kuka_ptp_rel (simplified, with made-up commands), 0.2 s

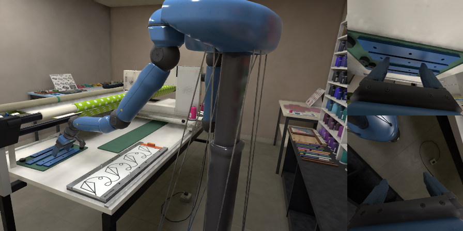R joints 70 -7 117 0 -111 31, 184 -501 930, 0 0 -100, 98 -18 0, 94. L joints 10 32 51 -7 -50 12, 722 346 890, 52 18 -84, -32 95 0, 80. Torso joints 777. Base. Camera -458 856 1422, 58 -77 -25, -79 -61 5

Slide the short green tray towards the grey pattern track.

R: PTP_REL {A1 -0.05, A2 0.00, A3 0.00, A4 -0.02, A5 0.00, A6 0.05}
L: PTP_REL {A1 0.07, A2 1.73, A3 -4.15, A4 0.30, A5 2.07, A6 0.14}
